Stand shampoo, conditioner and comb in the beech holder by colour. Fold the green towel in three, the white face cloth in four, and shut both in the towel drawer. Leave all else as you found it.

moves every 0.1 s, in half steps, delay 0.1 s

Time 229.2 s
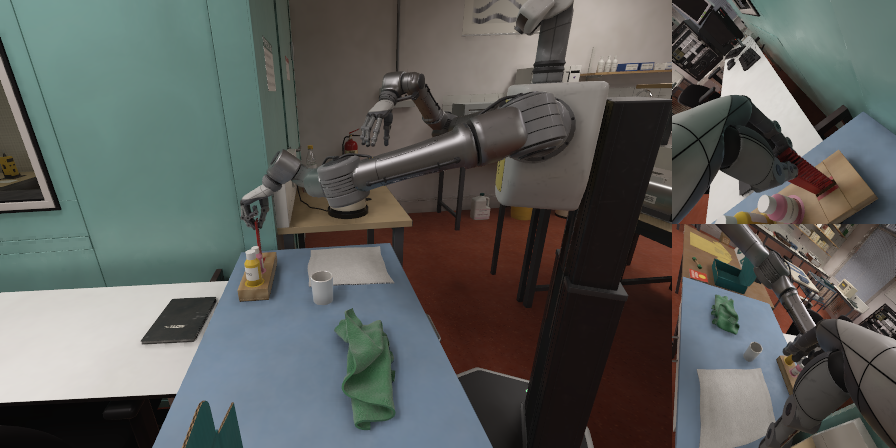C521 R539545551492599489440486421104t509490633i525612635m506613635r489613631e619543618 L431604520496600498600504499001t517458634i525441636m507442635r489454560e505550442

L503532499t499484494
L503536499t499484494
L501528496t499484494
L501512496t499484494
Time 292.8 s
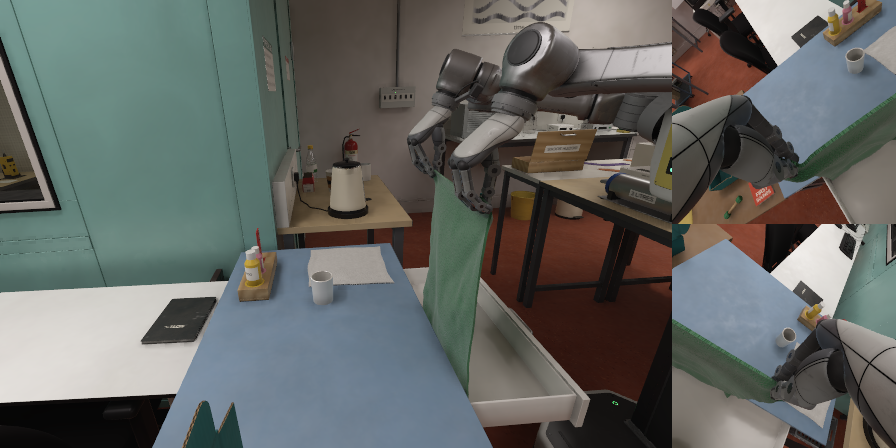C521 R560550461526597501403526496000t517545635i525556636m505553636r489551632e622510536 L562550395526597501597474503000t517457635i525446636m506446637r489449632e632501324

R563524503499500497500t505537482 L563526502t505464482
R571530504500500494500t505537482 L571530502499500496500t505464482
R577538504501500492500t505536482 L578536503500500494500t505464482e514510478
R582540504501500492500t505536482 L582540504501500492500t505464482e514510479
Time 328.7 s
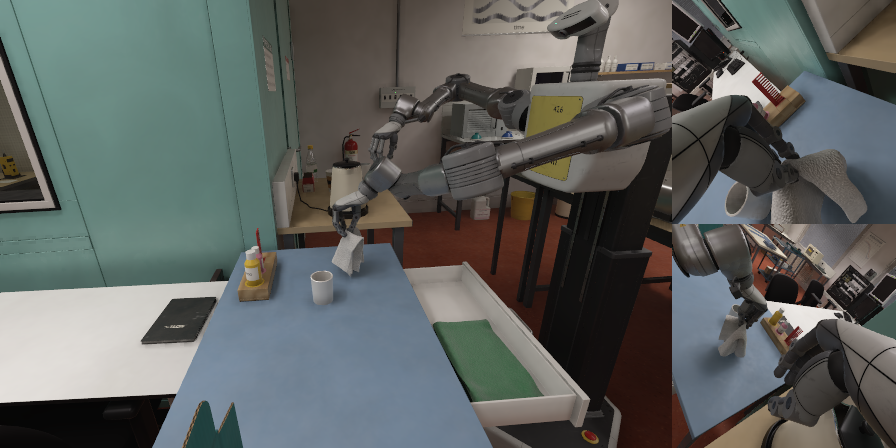C521 R546565574489599491420486441024t515530634i525570635m506571635r489571632e638503650 L505609509493600500599507486001t516463635i526446636m502447636r489451631e570543423

L491508490501478504500t505463483
L494510494500484506500t505463483
L498514495500488506500t505464483
L501518496500494506500t505464483e503514510
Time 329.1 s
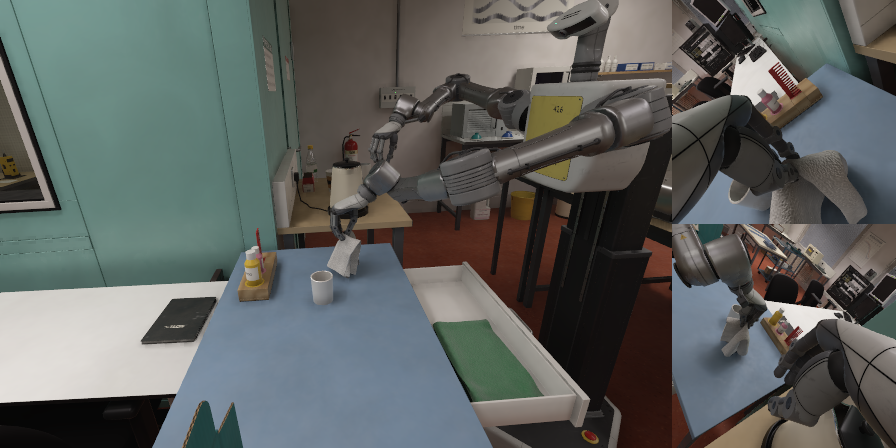C521 R546565574489599491420486441024t515530634i525570635m506571635r489571632e638503650 L502611508489599500599511502000t516463635i526446636m502447636r489451631e571547427

L515528495500498511500t505464483e506522502
L532538494499498515500t505464483
L548540492498498516500t505464483
L560536492500500517500t505464483
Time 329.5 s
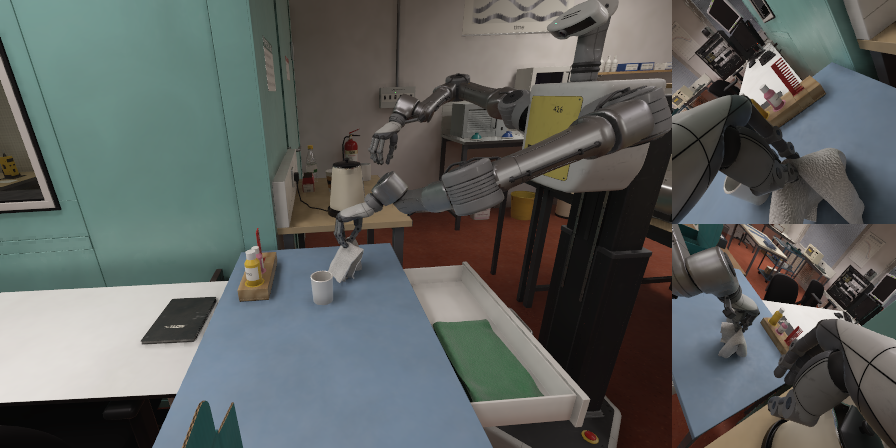C521 R546565574489599491420486441024t515530634i525570635m506571635r489571632e638503650 L505617507482598499598518504000t516462635i526446636m502447636r489451631e572552426

L563534491501500515500t504464483e519540482
L564534489500500513500t504464484e517534487
L564532489498500512500t504464484
L563530491498500512500t504465484
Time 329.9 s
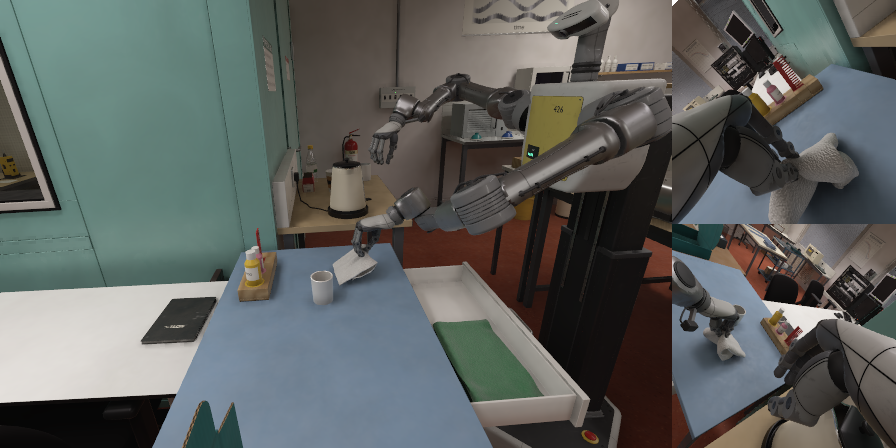C521 R546565574489599491420486441024t515530634i525570635m506571635r489571632e638503650 L519625505469595499595531504000t517462634i526445636m502447637r489451631e576561422

L561530490500500513500t504465484
L562530488500500511500t504465484e521534495
L562530488498500510500t504465484e518530496
L564530489498500510500t504465484e522536499
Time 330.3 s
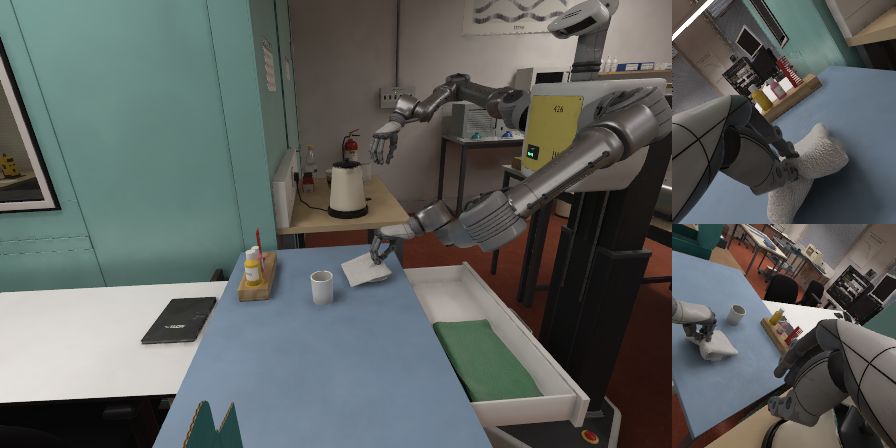C521 R546565574489599491420486441024t515530634i525570635m506571635r489571632e638503650 L532632503461592499592539503000t517461634i527444636m502446637r489451631e581569419

L563528491499498508500t504465484e522536497
L563524491500498506500t504465484e522532497
L564520489t504465484e521526495
L564512489501500498500t504466484e518522492
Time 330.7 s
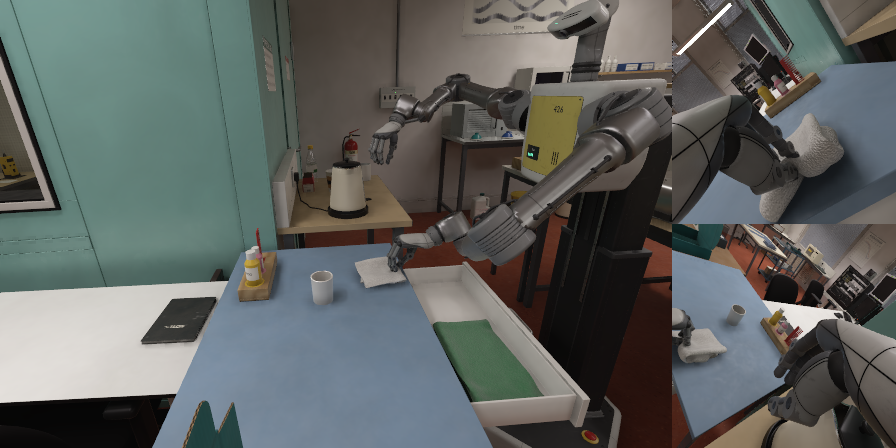C521 R546565574489599491420486441024t515530634i525570635m506571635r489571632e638504650 L544637501455589498589545503000t517461634i527444636m502446637r489451631e586577419

L564508489500500494500t504466484e517518489
L565504490501500492500t504466484e517518489
L564504489499500491500t504466484e517516489
L564508489500500489500t504466484e518518492
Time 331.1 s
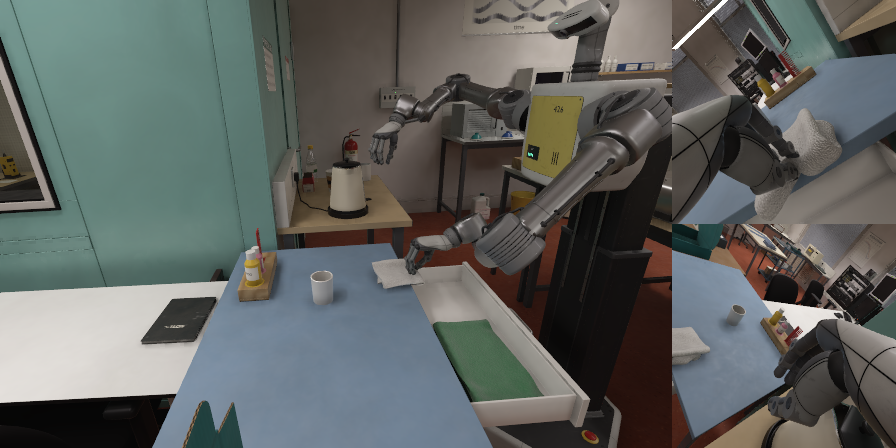C521 R546565574489599491420486441024t515530634i525570635m506571635r489571632e638504650 L560639498459591499591541503000t517461634i527444636m502446637r489451631e590581416

L563514491500500487500t504466484e520520492
L558520491500500487500t504465484e521520495
L556526493501498485500t504465484e521520495
L553530494501498485500t504465484e520520497
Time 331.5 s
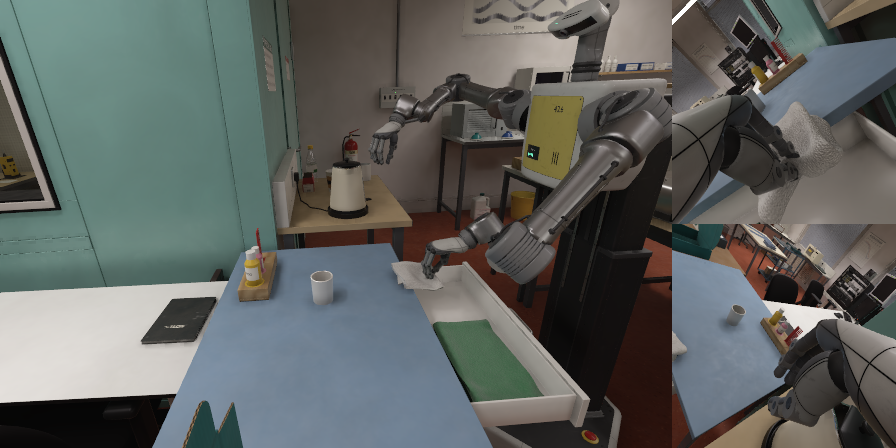C521 R546565574489599491420486441024t515530634i525570635m506571635r489571632e638504650 L572643497466594499594534503000t517461634i527444636m502447637r489451631e595586414

L553532494499500485500t504465484
L551532495500500483500t504465484
L548534496502500484500t504465484
L546536497501500485500t504465483e519518500
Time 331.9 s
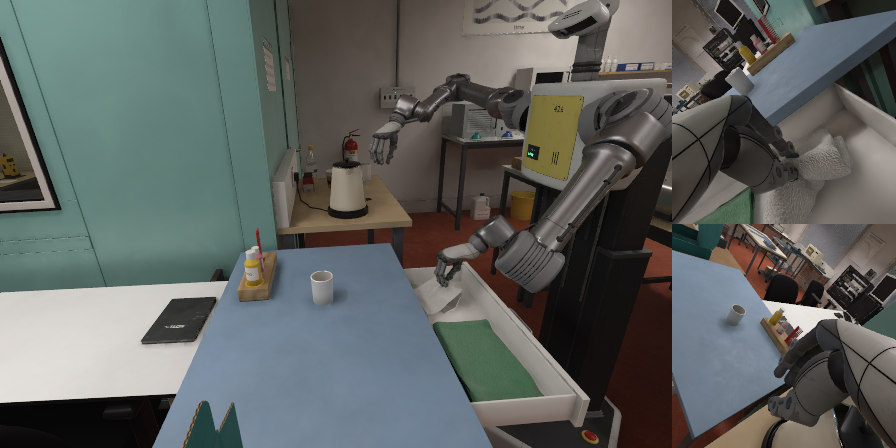C521 R546565574489599491420486441024t515530634i525570635m506571635r489571632e638504650 L585651496479598499598521504000t517461635i527444636m502447637r489451631e600591413

L543538499501500485500t504465483e516516504
L540538500501500485500t504465483e518516502
L540538502500500487500t504465483e518516502
L540536502500500487500t504465483e518516502
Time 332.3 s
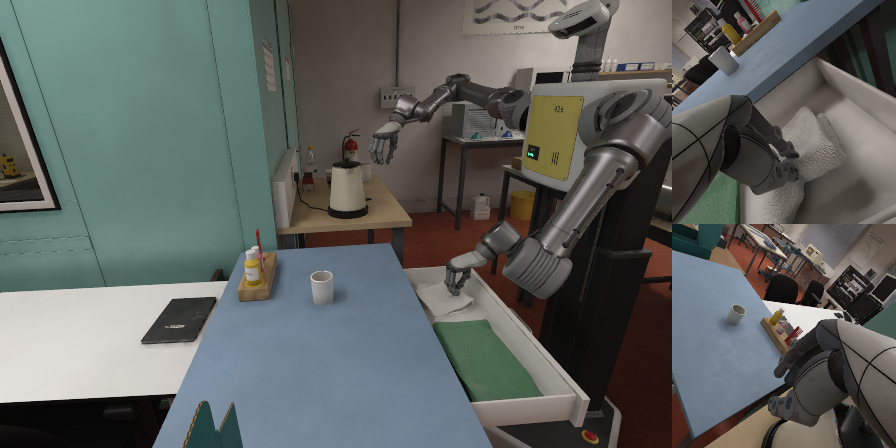C521 R546565574489599491420486441024t515530634i525570635m506571635r489571632e638504650 L594660495489599499599511504000t517461635i526445636m502447636r489451631e605595413

L528526499502500490500t504465483e513510500
Lt504465483
Lt504465483
L503500499t504465483
Lt504465483
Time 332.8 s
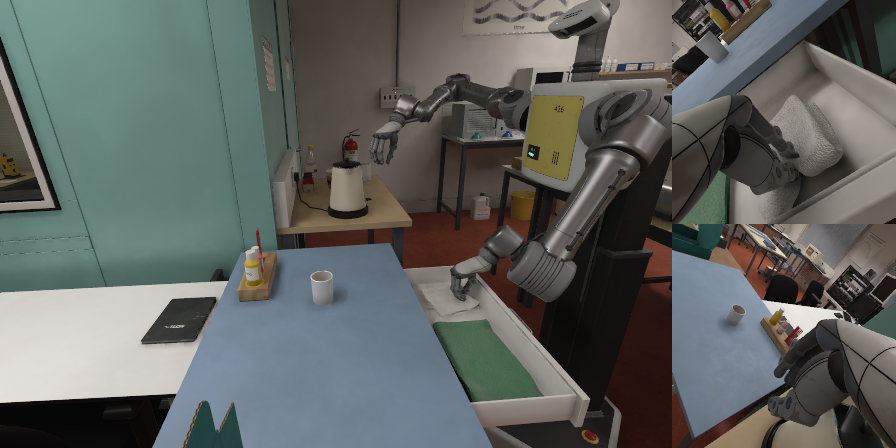C521 R546565574489599491420486441024t515530634i525570635m506571635r489571632e638504650 L599664496495600500600505504000t517461635i526445636m502447636r489451631e608597413

Lt503471487i494517492m503509494r500495501
L503498499t501489495i498502498m504496498r500488501
L503496499t499506499i497487499m504484499r500476503
L501494498t498511500m503483499r500483501
L501478498t498513501i496484499m502484500r500492499
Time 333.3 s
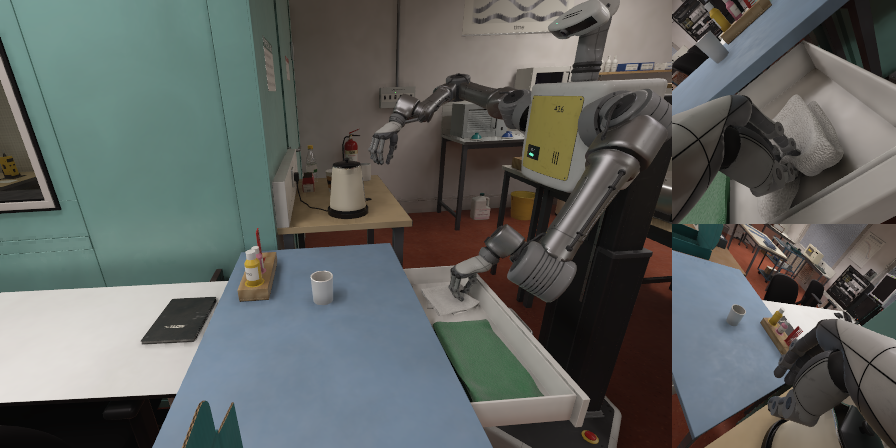C521 R546565574489599491420486441024t515530634i525570635m506571635r489571632e638504650 L599664496495600500600505504001t517460634i529443636m505443635r489444631e608597413

L501454498m501490500r500495498
L501438498t500502500i499495500m500497500r500496499e482484498
L501432496500502500500i500501500m500501500e475478497
L502434490500508500500t500499500e475474487
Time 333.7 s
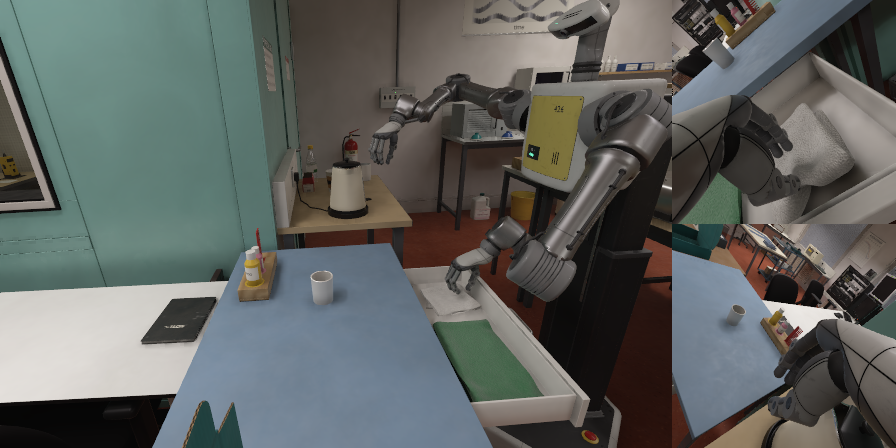C521 R546565574489599491420486441024t515530634i525570635m506571635r489571632e638504650 L599655496495600500600505504032t515473634i524425635m507425635r489428631e606595412

L500438481500514500500e475466474
L502442471500522500500e473452458
L504446461500528500500e473440446
L503450456498532499500e474430435
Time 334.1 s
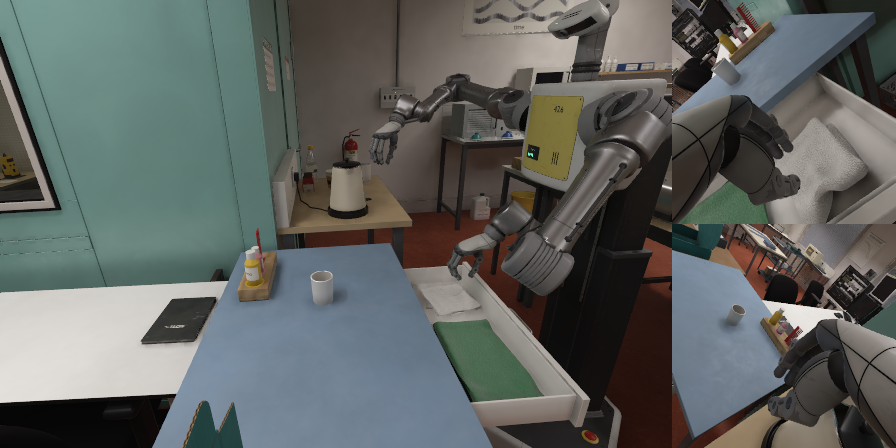C521 R546565574489599491420486441024t515530634i525570635m506571635r489571632e638504650 L599643493495600501600505495029t515472634i524427635m507427635r489427631e600587406

L504452455500536500500e479420429
L504454453500536500500e485412424
L504456455500536500500e474390435
L503468467501526498500e471402462
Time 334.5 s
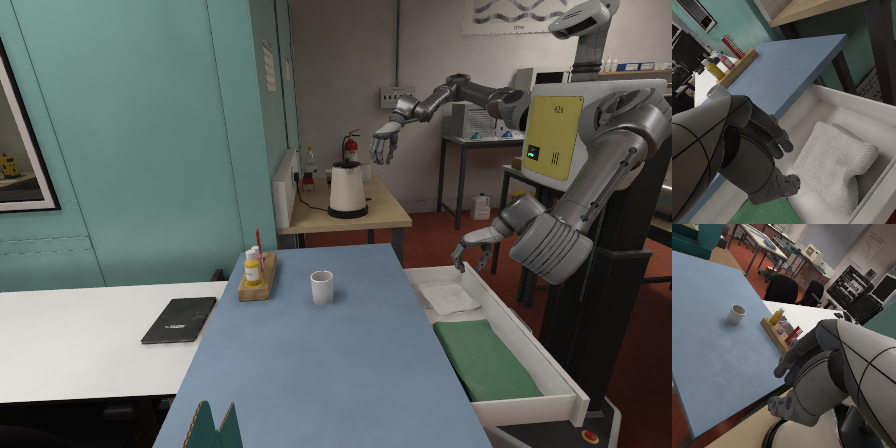C521 R546565574489599491420486441024t515530634i525570635m506571635r489571632e638504650 L600631482495600501594505467029t515472634i524427635m507427635r489427631e596571391

L502488484e481448487
Le492482499
hold
hold
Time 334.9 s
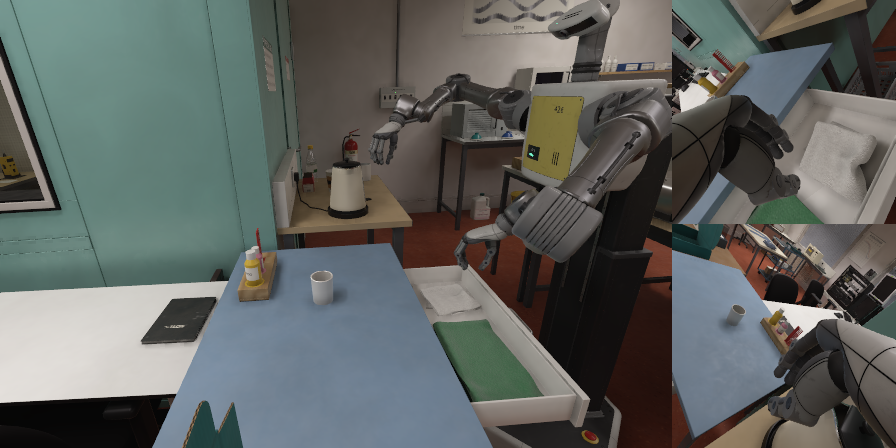C521 R546565574489599491420486441024t515530634i525570635m506571635r489571632e638504650 L600627478496600502590505456029t515472634i524427635m507427635r489427631e592558387

L514504486t501496500i500503500m500503500r500504500e458452529
L528510463i500504500m500504500e430416551
L532512448499500502500t501496500i500504500r500504500e461440524
L540516438t501496500i500504500m500504500r500504500e521490461
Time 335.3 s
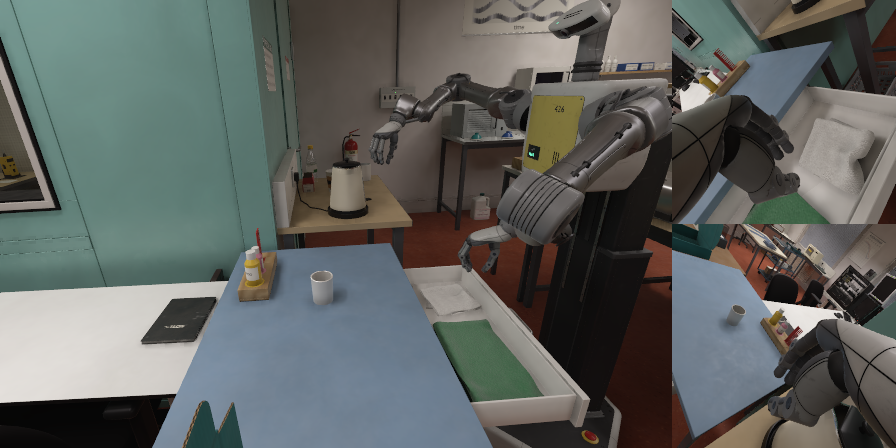C521 R546565574489599492420486441024t515530634i525570635m506571635r489571632e638504650 L603628475495600503590506456023t515469634i524429635m507429635r489430631e584549392

L551520423500500500500i500504500m500504500r500504500e581522404
L560524411t501497500i500504500m500504500r500504500e619524377
L562526410t501497500i500505500m500504500r500505500e635510379
L561526414501500503500t501497500i500505500m500504500r500504500e644494390
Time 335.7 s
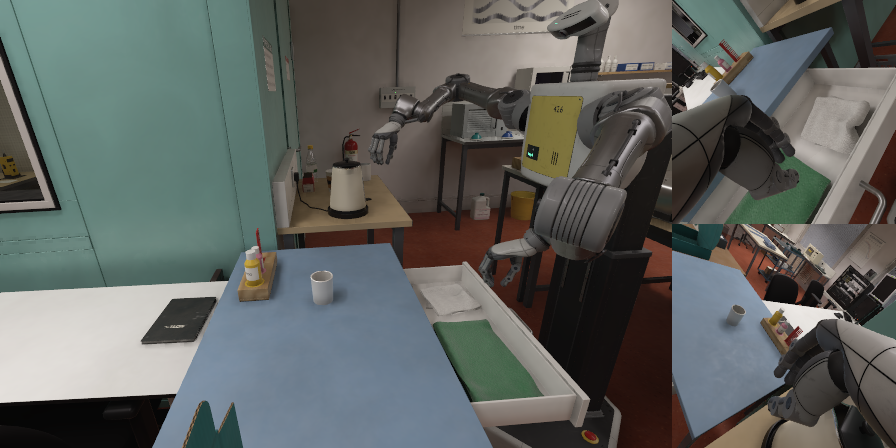C521 R546565574489599491420486441024t515530634i525570635m506571635r489571632e638504650 L611631461494600503590506457016t516465634i524434635m507434635r489434631e599552375

L558526415t501497500i500505500m500504500r500505500e645474404
L559526413t501497500i500505500m500504500r500505500e642458419
L559526413502500501500t501497500i500505500m500504500r500505500e634448436
L553530419503500503500t500497501i500505500m500504501r500505500e613456458
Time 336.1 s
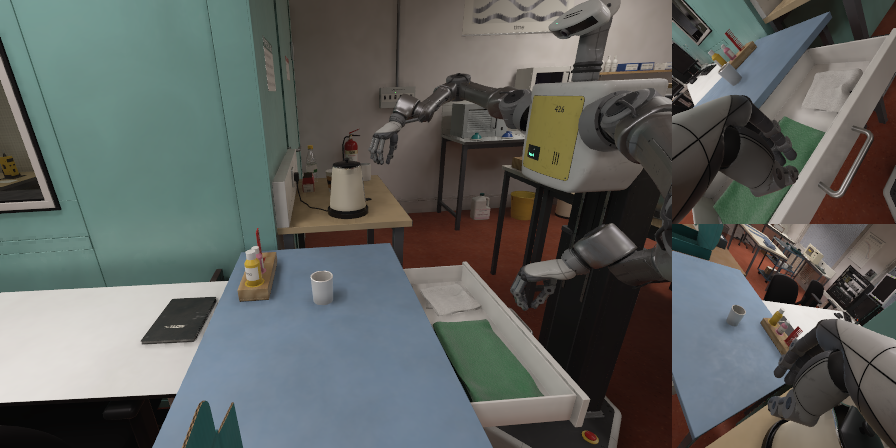C521 R546565574489599491420486441024t515530634i525570635m506571635r489571632e638504650 L623637442493600503590508456007t517462634i524439635m507438635r489439631e630548354

L543542435502500505500t500497501m500504501r500503500e585482477
L529558455505498510500t501496500m500504500e551518493
L514574478508494513500i500502499m499502499
L502580494507494515500t501486495i499507497m499504498
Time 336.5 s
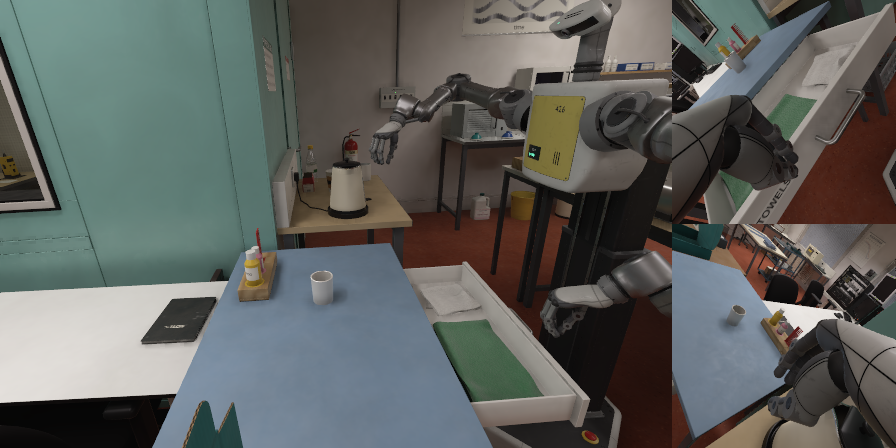C521 R546565574489599491420486441024t515530634i525570635m506571635r489571632e637504650 L634647425488599505589513457000t517458635i525445636m507444636r489445631e649544348

L494578500508494520500t503476489i497514494m499507496
L485562499509496522500t503472487i496516493m500508496e495570526
L471536498509496522500t502482492i497512495m500504498e488548521
L446518496507496522500t501493497i498506498m500501500
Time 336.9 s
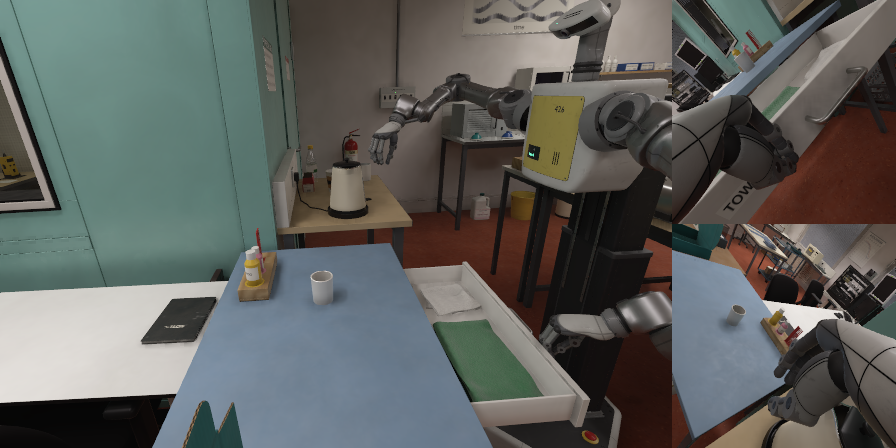C521 R546565574489599492420486441024t515530634i525570635m506571635r489571632e637504650 L632664425474596512588529462000t518453633i526445636m506448634r489446631e650561352

L421510495506492519500t500501500i498501500m500498501
L406504496505490517500
L402500494505490517500t500500499e470512513
L402498494505488517500e467514516
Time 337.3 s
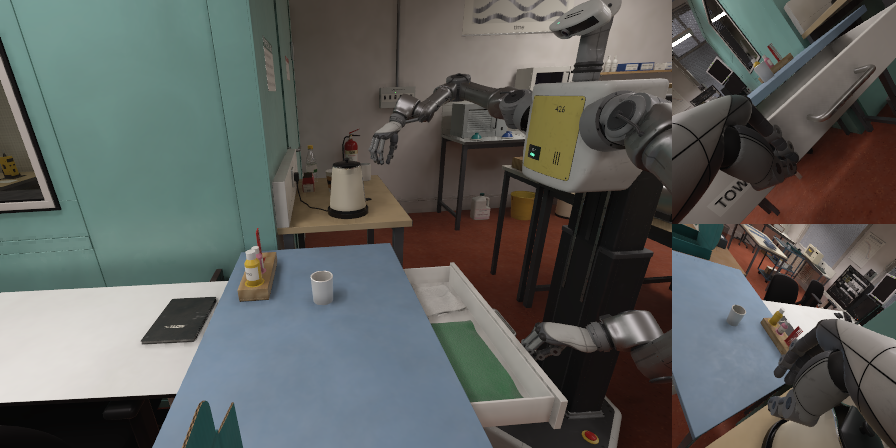C521 R546565574489599492420486441024t515530634i525570635m506571635r489571632e637504650 L617666424458590515584544468000t518455634i525444636m506446635r489447631e647567356

L402496494505488517500i500502499e467514516
L402498494505488517500
L400498494505488517500
L404498495505488515500t500497500
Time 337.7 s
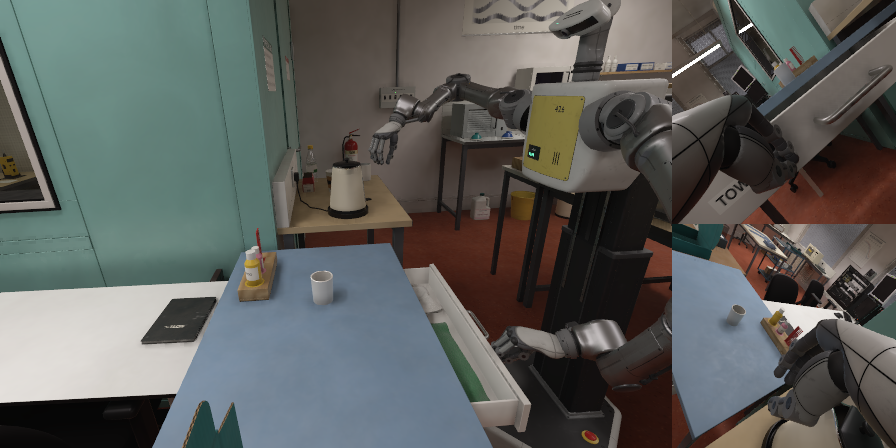C521 R546565574489599492420486441024t515530634i525570635m506571635r489571632e637504650 L595666423446583514580556477000t517456633i525445636m507446635r489448630e641571359

L410496495503490514500m500499500e469518521
L423496496502492511500e469516521
L437496498501492509500i499502499m500499501e477512517
L449498499500494506500e482510515
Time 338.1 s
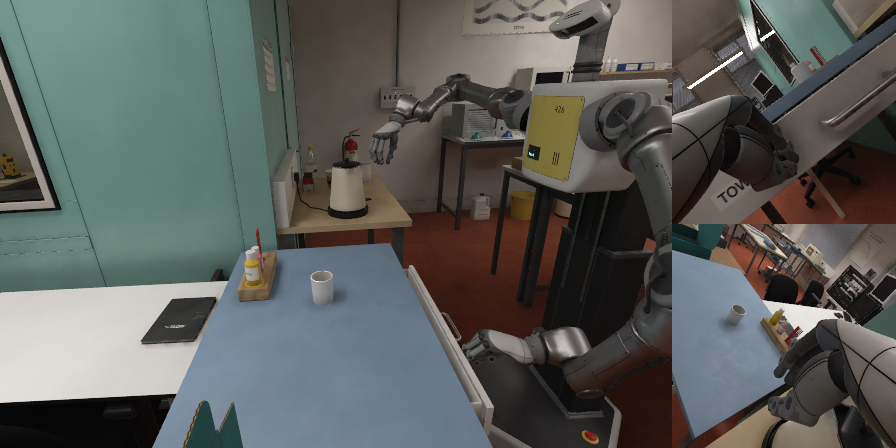C521 R546565574489599492420486441024t515530634i525570635m506571635r489571632e638504650 L578666423437577513575564484000t517456634i526445636m506447634r489448630e635575364

L456498499501496503500e481506512
L460498498500496500500e482502508
L465498498500496500500t501497499e485502507
L473498499500496500500e487500506
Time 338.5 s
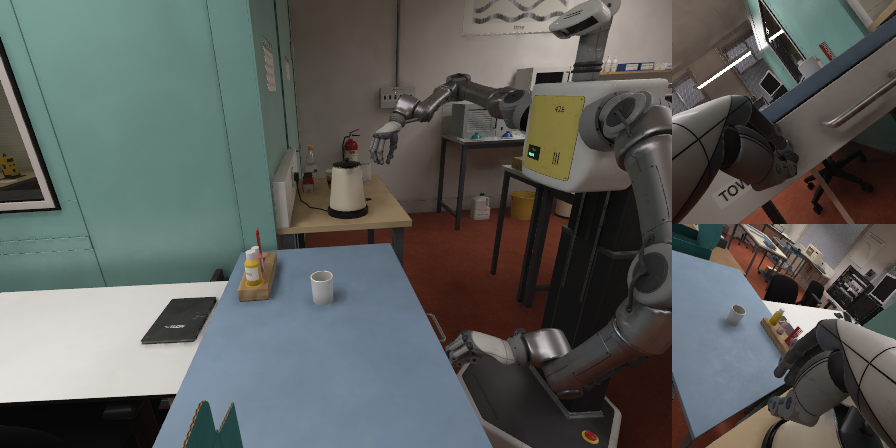C521 R546565574489599492420486441024t515530634i525570635m506571635r489571632e638504650 L566666422434574510573567489000t517456634i525445635m506448634r489447631e632577367

Lt500496499i499503499
Lt500496499
L496498499t500496499
Lt500496499
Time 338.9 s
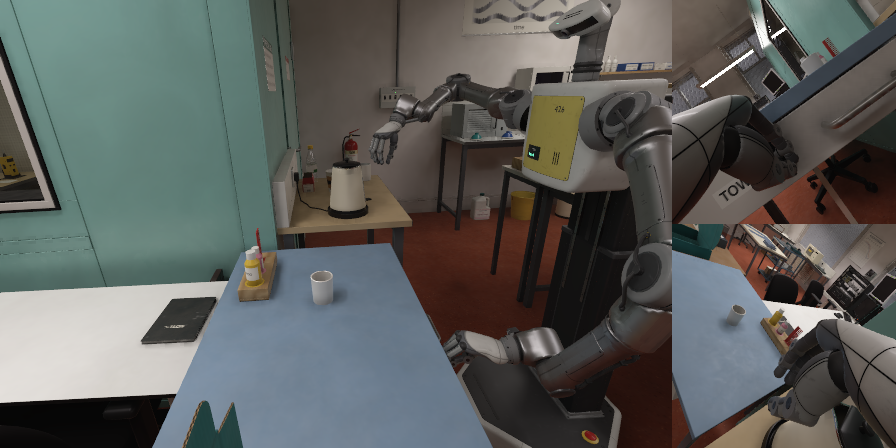C521 R546565574489599492420486441024t515530634i525570635m506571635r489571632e638504650 L563666422433574509573567490000t517456634i525445635m506449634r489447630e630577367

L515490499499502496500t500497499i500501499m500496501r500496501
L553476500497506486500t499504500i500494501m500491501r500495500
L580460503496508477500t498513501i500489501m500481503r500485501
L573442503495510473500t497516501i501486501m500487500r500488500e516422450
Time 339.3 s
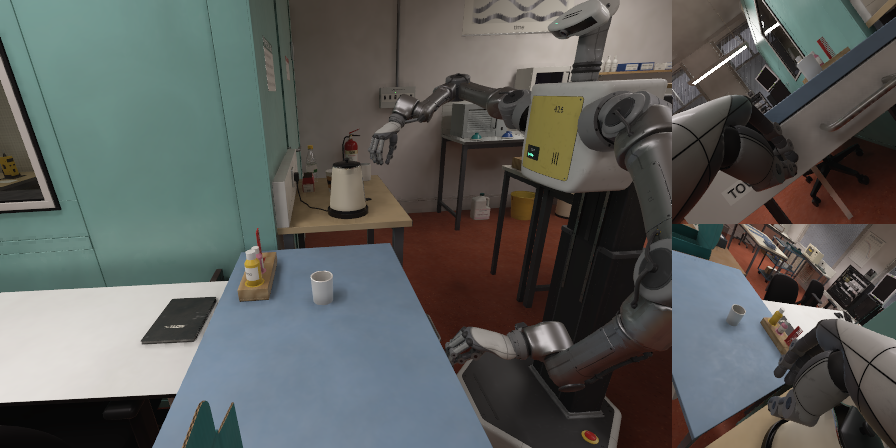C521 R546565574489599491420486441024t515530634i525570635m506571635r489571632e638504650 L570663422439579509578562487000t517458634i525442636m506443635r489443631e632574364

L554430503494512468500t498512500i500486500m500487500r500491500e506406453
L537422503493514466500i500491499r500492500e505396457
L529418502493514466500e505392463
L525416503493514468500e506392470
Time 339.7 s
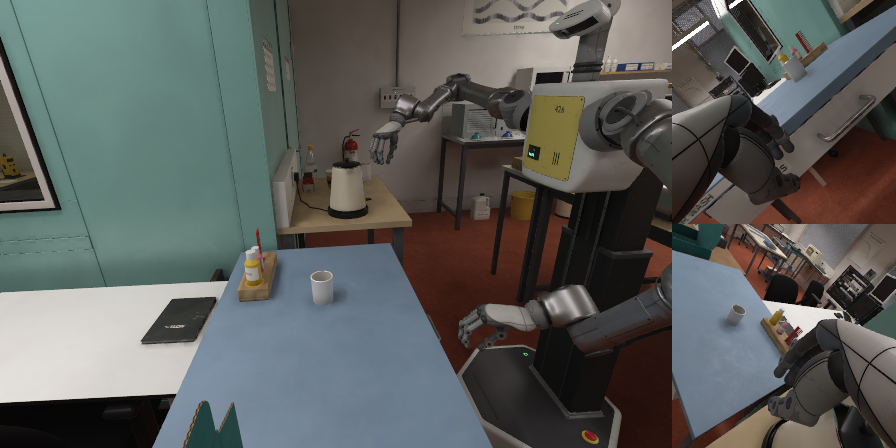C521 R546565574489599492420486441024t515530634i525570635m506571635r489571632e638504650 L581648423460591509588541477029t515472634i525427635m506427635r489429631e635554354

L522432504494512475500e505412481
L514464503498506487500e503454491
Le503490497
hold
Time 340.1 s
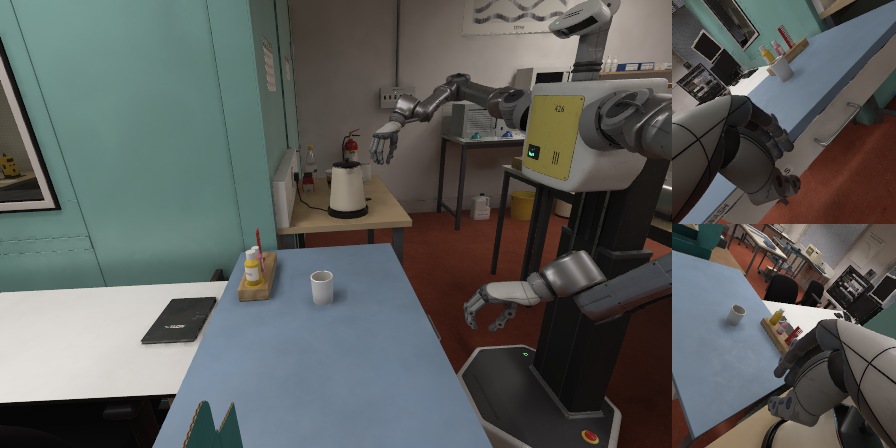C521 R546565574489599491420486441024t515530634i525570635m506571635r489571632e638503650 L585637423475597507592526470030t515472634i525426635m506426636r489426631e636537349

hold
hold
hold
L503498503
hold
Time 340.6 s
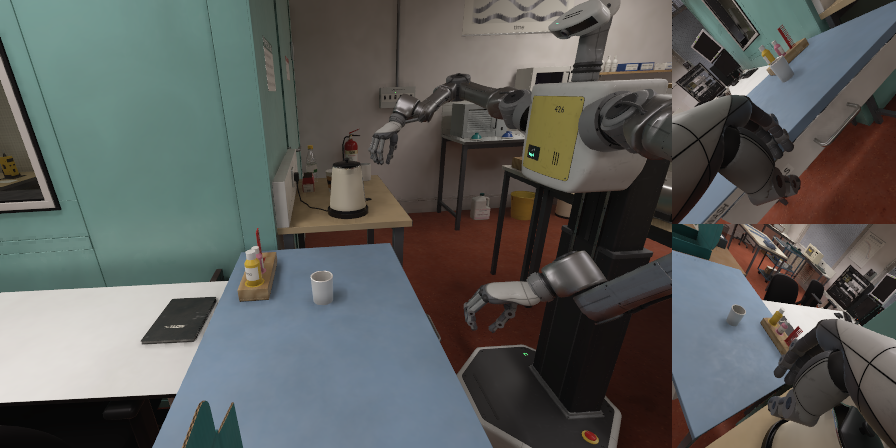C521 R546565574489599492420486441024t515530634i525570635m506571635r489571632e638504650 L585637423475597508592526470030t515472634i525426635m506426636r489426631e637537349

hold
hold
hold
hold
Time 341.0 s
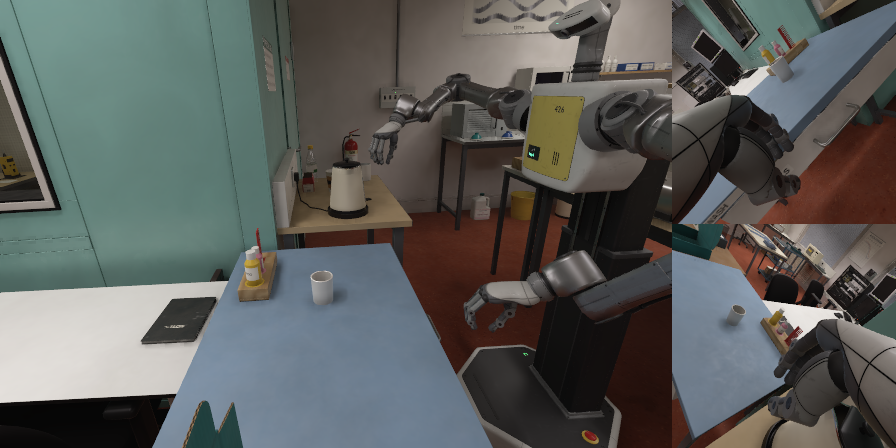C521 R546565574489599492420486441024t515530634i525570635m506571635r489571632e638504650 L585637423475597508592526470030t515472634i525426635m506426636r489426631e637537349

hold
hold
hold
hold
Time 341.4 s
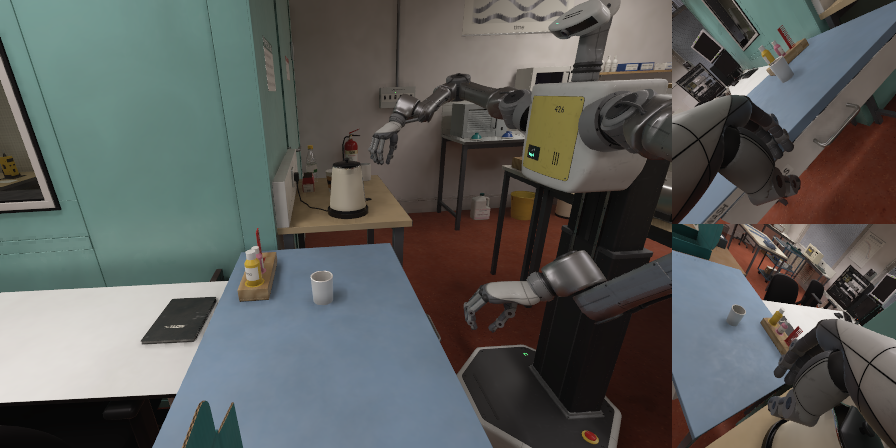C521 R546565574489599492420486441024t515530634i525570635m506571635r489571632e638504650 L585637423475597508592526470030t515472634i525426635m506426636r489426631e637537349

done
